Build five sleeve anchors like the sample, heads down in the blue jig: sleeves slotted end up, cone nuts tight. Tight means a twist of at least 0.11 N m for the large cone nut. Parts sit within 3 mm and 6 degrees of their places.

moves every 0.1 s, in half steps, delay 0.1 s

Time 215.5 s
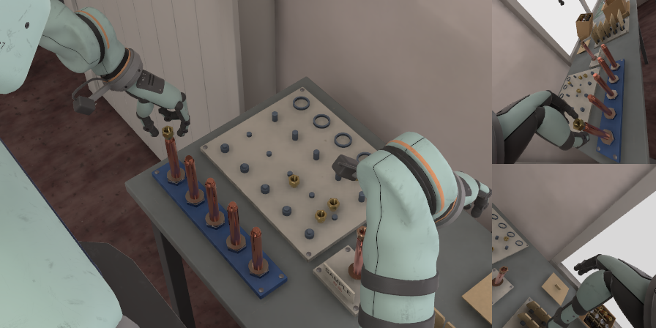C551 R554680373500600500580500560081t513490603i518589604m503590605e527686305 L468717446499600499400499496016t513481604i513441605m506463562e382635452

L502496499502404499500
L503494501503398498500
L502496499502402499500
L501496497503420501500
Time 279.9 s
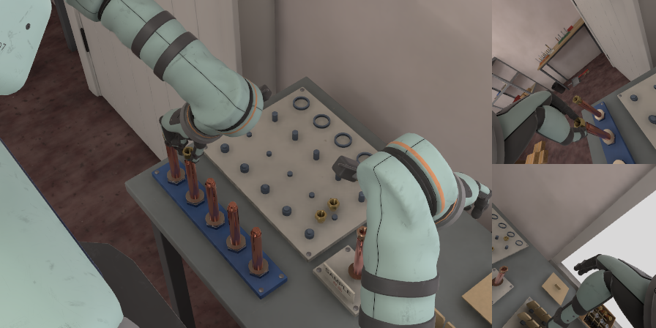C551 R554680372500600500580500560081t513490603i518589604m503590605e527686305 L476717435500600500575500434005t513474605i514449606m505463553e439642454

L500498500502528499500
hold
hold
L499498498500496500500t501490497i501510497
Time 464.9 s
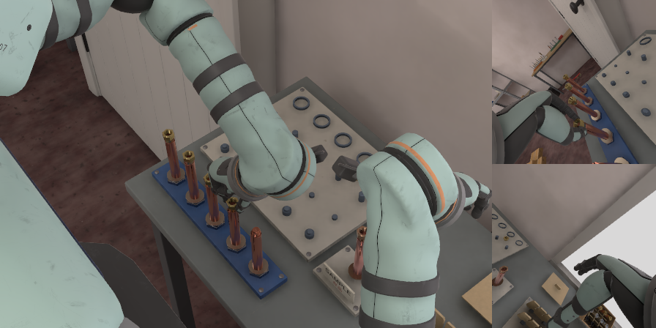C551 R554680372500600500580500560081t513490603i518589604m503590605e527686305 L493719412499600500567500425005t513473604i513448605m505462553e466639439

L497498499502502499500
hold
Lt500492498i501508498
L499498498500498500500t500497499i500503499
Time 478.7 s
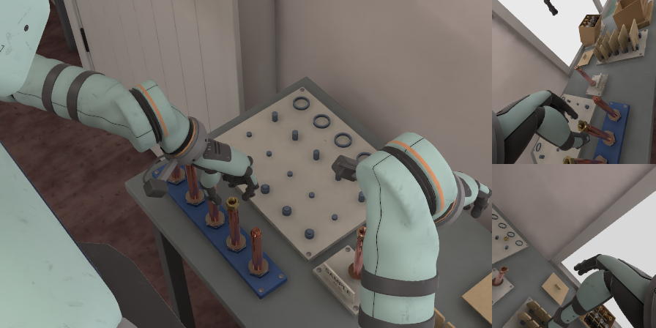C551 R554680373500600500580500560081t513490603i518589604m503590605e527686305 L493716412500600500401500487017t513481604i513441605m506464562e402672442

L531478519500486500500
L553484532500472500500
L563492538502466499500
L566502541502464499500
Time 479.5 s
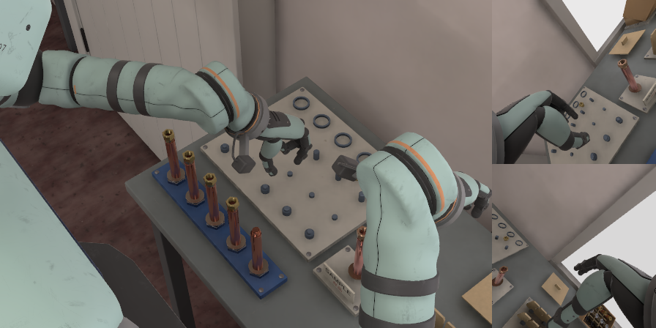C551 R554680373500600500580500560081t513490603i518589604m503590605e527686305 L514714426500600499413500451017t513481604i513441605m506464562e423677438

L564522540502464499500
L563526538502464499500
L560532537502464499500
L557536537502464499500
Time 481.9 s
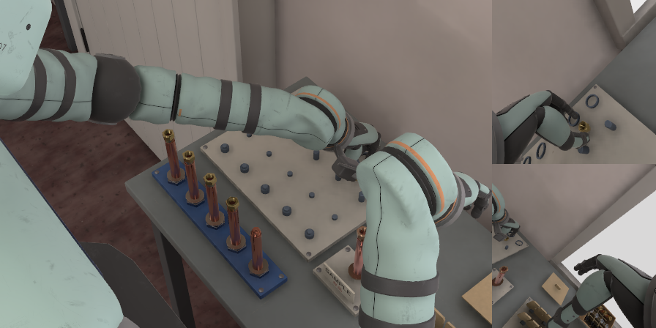C551 R554680373500600500580500560081t513490603i518589604m503590605e527686305 L543741444499600499422499438017t513481604i513441605m506464562e454674427

hold
L499500498
L499498498
hold
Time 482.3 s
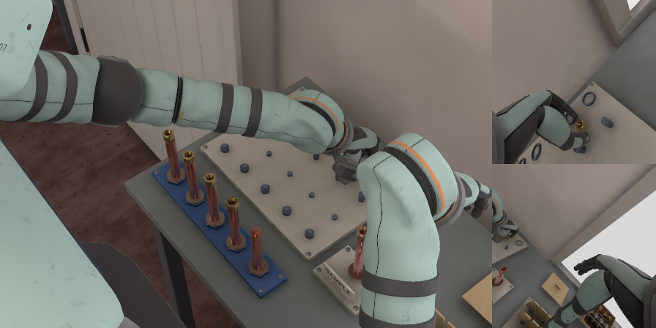C551 R554680372500600500580500560081t513490603i518589604m503590605e527686305 L543744444499600499421499438017t513481604i513441605m506464562e454674426

Lt500497500i500501500
Lt500495500i500504500
hold
Lt500496500i500504500
Lt500496500i500504500
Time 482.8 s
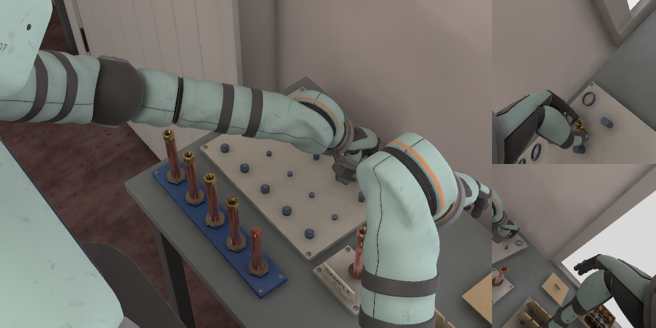C551 R554680372500600500580500560081t513490603i518589604m503590605e527686305 L543744444499600499421499438012t513478604i513443605m506464562e454674426

Lt500496500
Lt500496500i500504500
Lt500496500i500504500
Lt500498499i500502499
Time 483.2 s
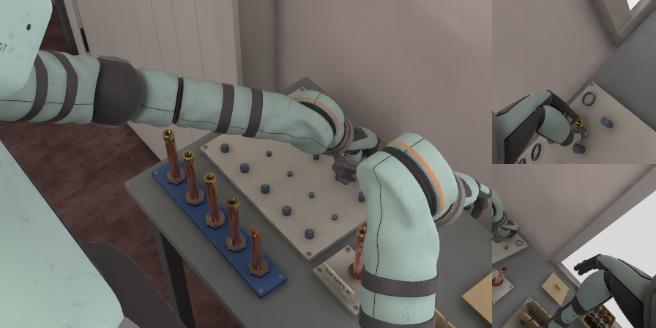C551 R554680372500600500580500560081t513490603i518589604m503590605e527686305 L543744444499600499421499438007t513474605i513446605m506464562e454674426

Lt501495498i501504498m500500498
Lm500500497
Lt500494499i501506499
Lm500500497
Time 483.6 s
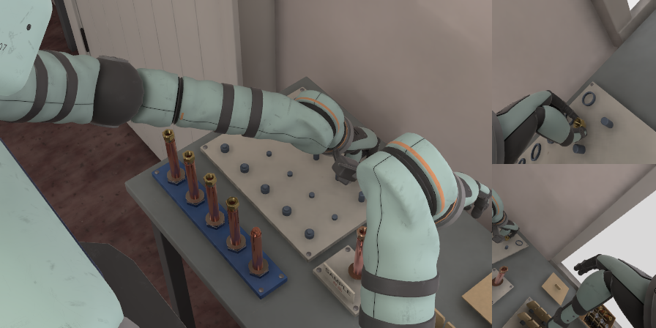C551 R554680372500600500580500560081t513490603i518589604m503590605e527686305 L543744444499600499421499438005t513473604i513447605m506463560e454674426

Lm500500497
hold
L497494499
L497488499m500500498
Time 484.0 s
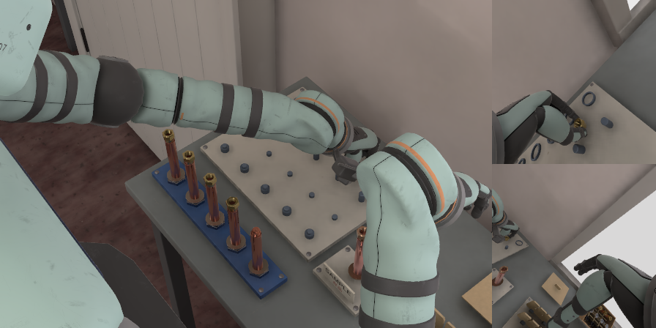C551 R554680372500600500580500560081t513490603i518589604m503590605e527686305 L543744444499600499421499438005t513473605i513448605m506463557e454674426

L496478497
L490460490501496497500
L479444479500492500500
L466436464500486500500e463510516
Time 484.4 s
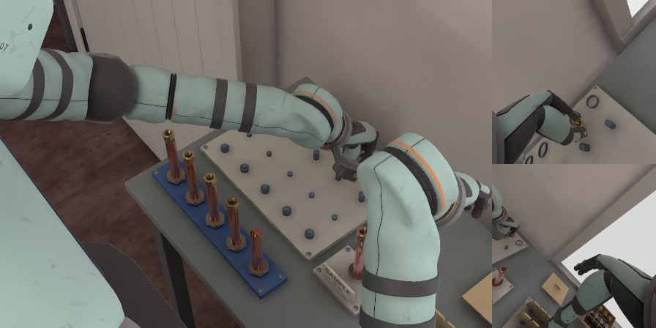C551 R554680373500600500580500560081t513490603i518589604m503590605e527686305 L541738443500600499423500437005t513473605i513448605m506463556e451674428

L451434449500480500500
L444438442500476500500
L440446437501476502500
L438452434501476502500
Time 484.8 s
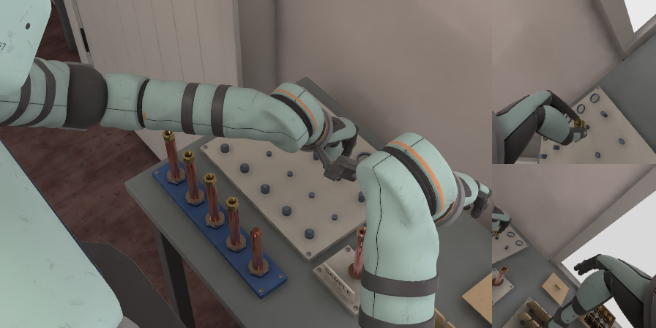C551 R554680373500600500580500560081t513490603i518589604m503590605e527686305 L531724432500600499433500426005t513473605i513448605m506463556e442679429

L436456430500476500500e472542454
L435460429501476502500e474544441
L433464430501476502500e478548423
L433468430499476503500e476550408
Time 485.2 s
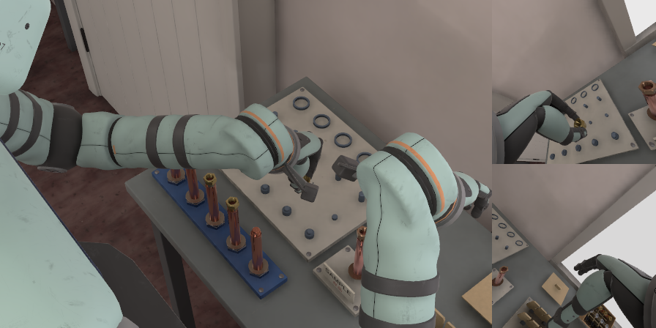C551 R554680373500600500580500560081t513490603i518589604m503590605e527686305 L517715417501600500447500415005t512473605i513448605m506463556e435689419

L433474430499478503500e476544399
L441482439501482502500e475532411
L454494450501488502500e476520433
L471506468501494502500e480510465
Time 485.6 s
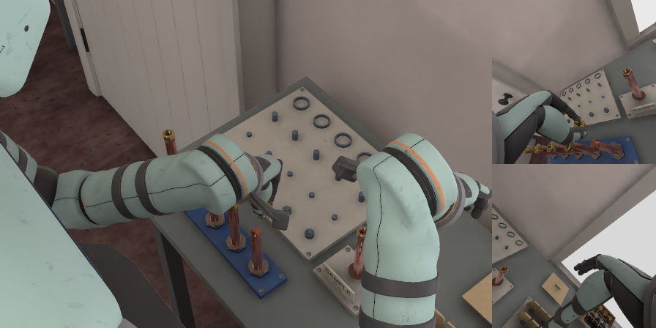C551 R554680372500600500580500560081t513490603i518589604m503590605e527686305 L504711404501600500460500408005t512473605i513448605m506463556e428698400

L485514485e489504492
L495512496e495500503
L499508498
L499504498t501494498
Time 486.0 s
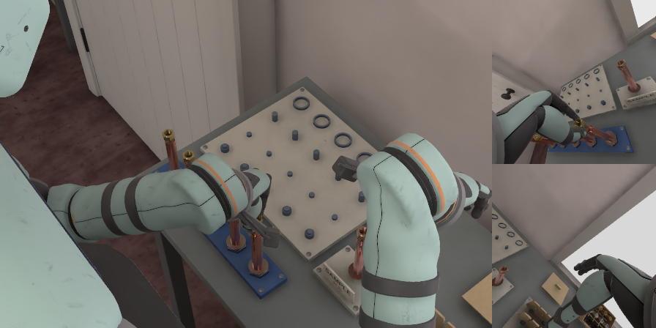C551 R554680373500600500580500560081t513490603i518589604m503590605e527686305 L501713401500600500462500408005t512473605i513448605m506463556e425699396

hold
hold
hold
L497498499
hold
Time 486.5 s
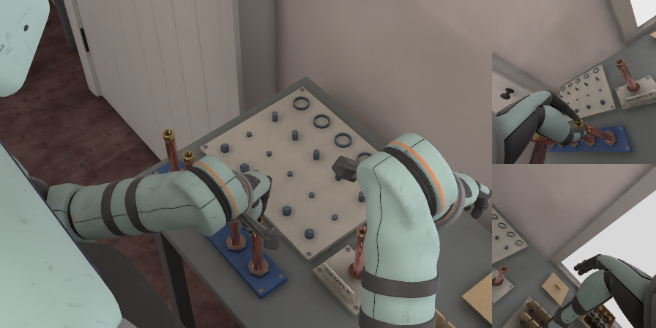C551 R554680372500600500580500560081t513490603i518589604m503590605e527686305 L501714401500600500462500408005t513473604i513447605m506463556e425699396

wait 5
L497500502t501491497i501509497
L497504502t502489497i502511497m500499498
L496506500
L497506499
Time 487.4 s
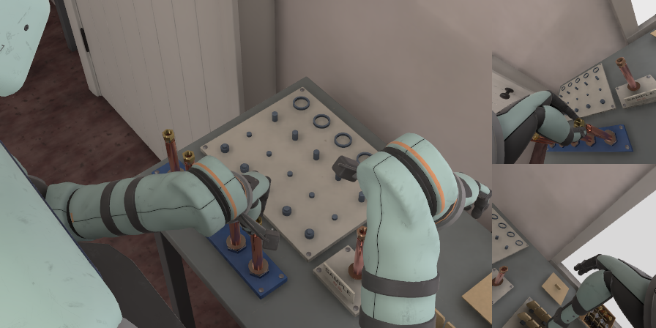C551 R554680372500600500580500560081t513490603i518589604m503590605e527686305 L501715401500600500462500408005t513473604i513448605m506463555e424699397

L497504499m500500499
L497502499
L499502498
hold
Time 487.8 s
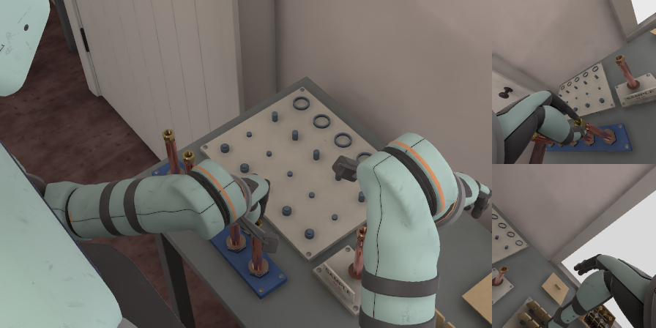C551 R554680372500600500580500560081t513490603i518589604m503590605e527686305 L500717401500600500462500408005t514473604i514448606m506462553e424699398

L497498499500504500500
L497498499500514500500
L497500499500536500500e486484570
L498500501500558500500
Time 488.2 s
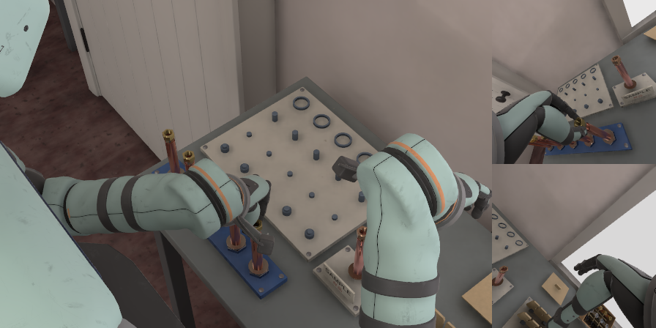C551 R554680372500600500580500560081t513490603i518589604m503590605e527686305 L501717401500600501454500411005t514472604i514448606m506463553e423698400

L498498501497582499500
L497500502498600501500
L497500502498608501500e479388647
L497500502498610501500
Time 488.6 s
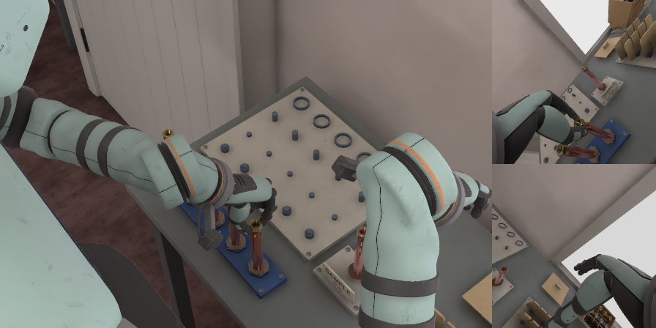C551 R554680373500600500580500560081t513490603i518589604m503590605e527686305 L500717401500600501410501457005t515472604i514448606m506463553e418686428

L497500499498612501500
L499500498498610501500
L498498501497610502500t499490497i501511496m500500499
L499498503497610502500
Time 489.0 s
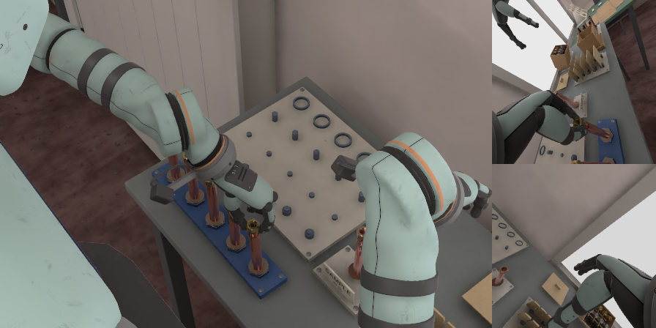C551 R554680373500600500580500560081t513490603i518589604m503590605e527686305 L500717401499600501407499538004t515472604i514448606m506463553e418663449

L503498505497608499500
L506496503499608498500e564476496
L503496498497608499500
L503496496498610501500
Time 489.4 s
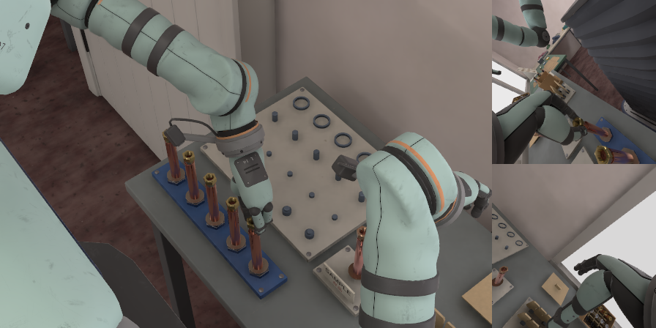C551 R554680373500600500580500560081t513490603i518589604m503590605e527686305 L500717402500600501464499593004t514472604i513448605m506463552e431648454

L502496495500610500500
L502496495500610500500
L503496496500610500500
L503496496501610502500
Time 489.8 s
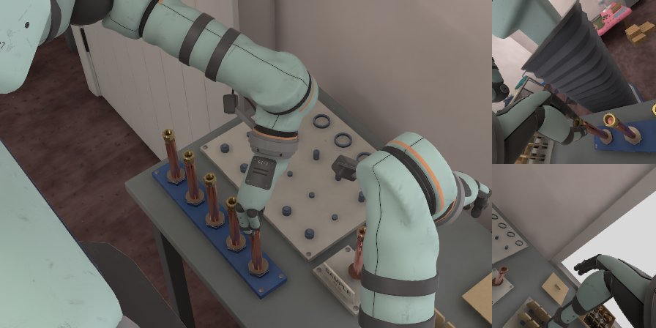C551 R554680373500600500580500560081t513490603i518589604m503590605e527686305 L501717402501600500544500590004t514472604i513448605m506463552e448649448

L500496496501612502500
L500498496502612499500
L500498496502610499500
L498496497503610501500
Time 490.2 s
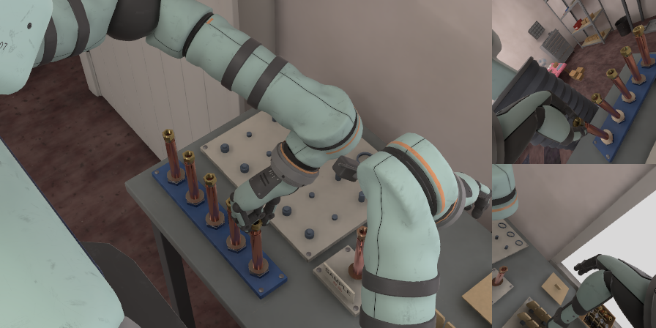C551 R554680372500600500580500560081t513490603i518589604m503590605e527686305 L501717402501600499596499528004t514472604i513448605m506463552e463648438

L498496497503610501500
L499498498502610499500t498490497
L497498499500608500500
L496496497500600500500
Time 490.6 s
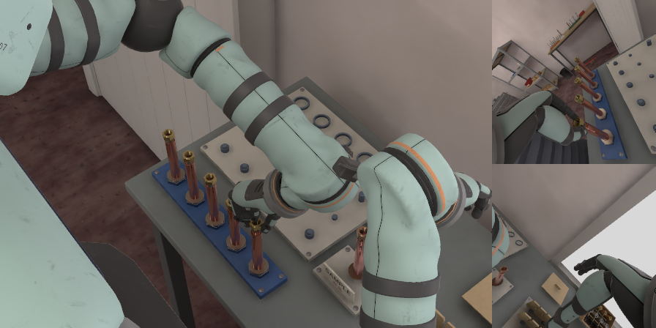C551 R554680372500600500580500560081t513490603i518589604m503590605e527686305 L501717401500600499585499448004t513472604i513448605m506463552e470647432

L496496497502562499500
L499498498502522499500
L499498498
hold
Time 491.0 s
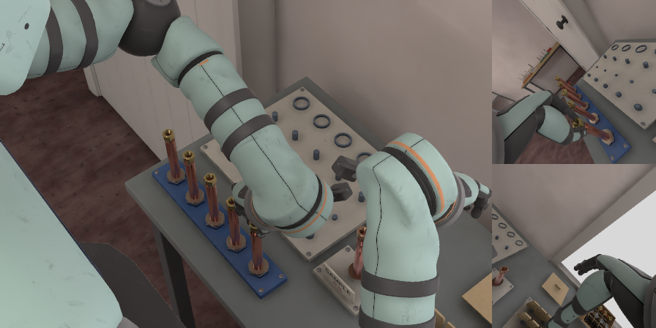C551 R554680372500600500580500560081t513490603i518589604m503590605e527686305 L501718401500600500559500419004t512472604i513448605m506463552e469649432

Lt500493498i501508497
L497496499500496500500t500498499i500503499
L497496499500492500500t500501500i500499500
L498496501500486500500t500501500i500499500
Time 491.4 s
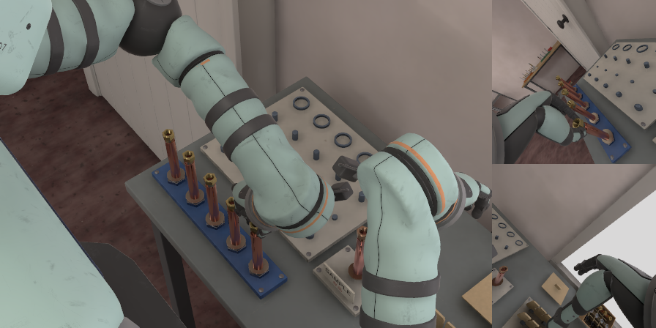C551 R554680372500600500580500560081t513490603i518589604m503590605e527686305 L501717401500600500561500421006t512473604i513447605m506463552e469649432

L498498501500474500500t500502500i500498500
L498498501500452500500t500502500i500498500
L499496498500430500500t500506500i500495500m500500502
L500496500500414500500t501505500m500501505
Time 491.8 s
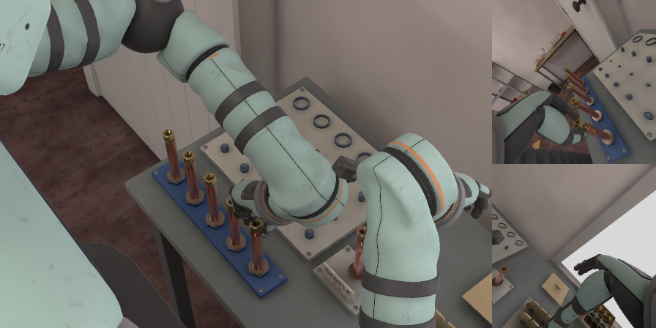C551 R554680372500600500580500560081t513490603i518589604m503590605e527686305 L501717401500600500581500441009t512476604i513445605m506463552e470647431

L498496501500404500500m499500506
L497496502500400500500m499500505
L497498504500400500500m499500505
L497498502499400498500m500501503
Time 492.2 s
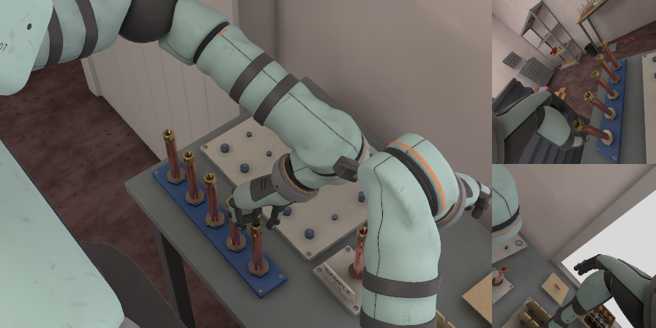C551 R554680372500600500580500560081t513490603i518589604m503590605e527686305 L501717401500600501599500510015t513480604i513441605m505463558e469646434

L497496502499400498500m500501503
L498496501497400499500m500500502
L498498501497400499500
L496498500500400500500
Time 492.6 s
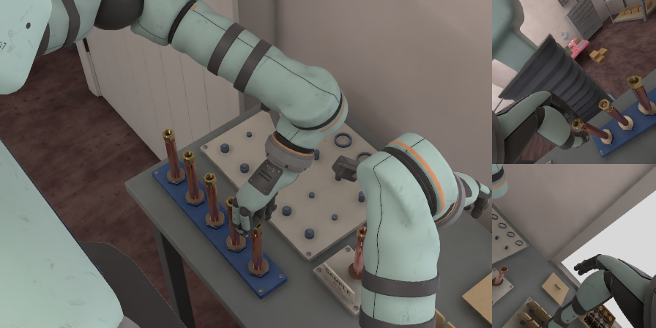C551 R554680372500600500580500560081t513490603i518589604m503590605e527686305 L501717402500600500564500577015t513480604i513441605m505464562e458647442

L496498500500400500500
L496498500499400498500
L495498498499400498500
L495498498499400498500
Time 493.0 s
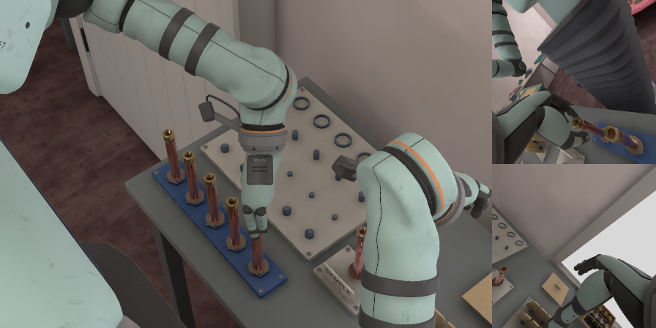C551 R554680373500600500580500560081t513490603i518589604m503590605e527686305 L501717402499600501493499600015t513480604i513441605m505464562e441649451

L496498497501400497500
L495498496502402499500
L494496494499402498500e446532498
L498496492499400498500e441572480
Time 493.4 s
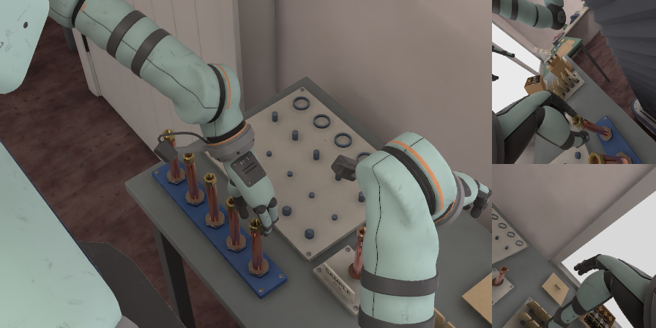C551 R554680373500600500580500560081t513490603i518589604m503590605e527686305 L500717402499600501426499567015t513480604i513441605m505464562e428647455

L499496494501398497500
L500494496501398497500
L501496497502398499500
L501496497503398498500
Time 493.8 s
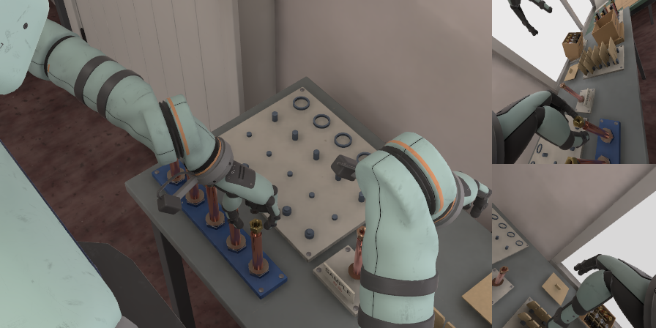C551 R554680373500600500580500560081t513490603i518589604m503590605e527686305 L500717402499600499400499497015t513480604i513441605m505464562e418664448

L501496497503396498500
L501496497503398501500
L500496496503402501500
L497496495503418501500
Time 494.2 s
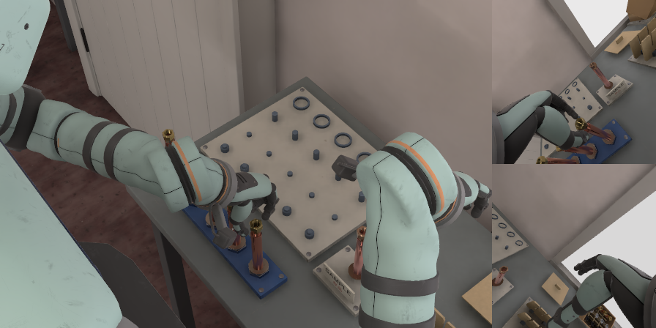C551 R554680373500600500580500560081t513490603i518589604m503590605e527686305 L501717402501600498430499428015t513480604i513441605m505464562e421686427

L497498495504440503500
L498498497504462503500e518522430
L497498499503480501500
hold
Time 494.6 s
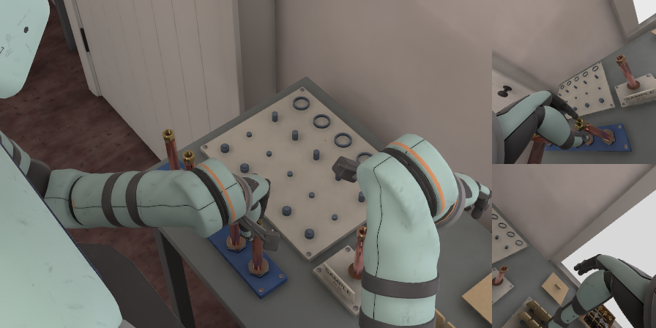C551 R554680372500600500580500560081t513490603i518589604m503590605e527686305 L501717401500600499464499407015t513480604i513441605m505464562e425698403

L499496498
hold
hold
Lt500497500i500502500
L501498497500502500500t500495500i500505500
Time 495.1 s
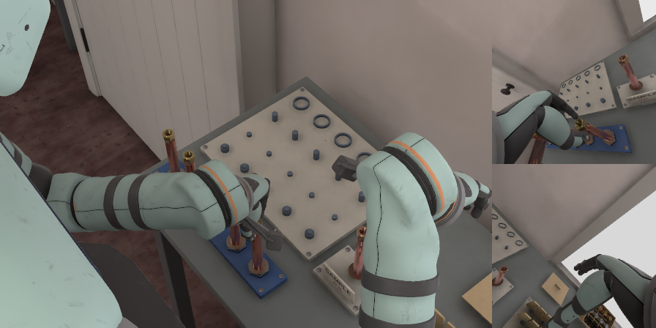C551 R554680372500600500580500560081t513490603i518589604m503590605e527686305 L501717401500600500465500406015t513480604i513441605m505464562e425698401

hold
L499496498500504500500t500496500i500505500
L497496499t500496500i500505500
L497498499500504500500t500496500i500505500
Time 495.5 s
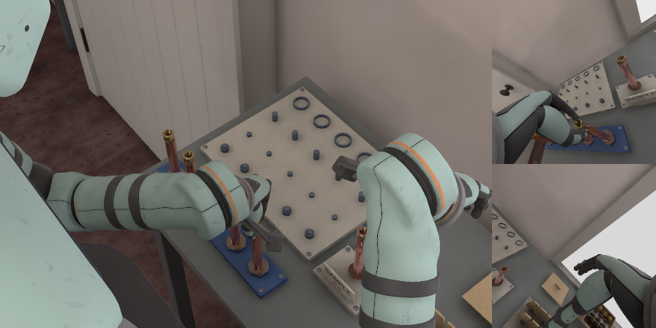C551 R554680372500600500580500560081t513490603i518589604m503590605e527686305 L501717401500600500464500407008t513476604i513445605m505464562e425698402

L497498499500508500500t500496500i501505500
L497498499500516500500t500498499i500503499
L498498501500536500500t500494498i501507498m500500498
L500498500500560500500t500490496i501511496m500500497e487452615
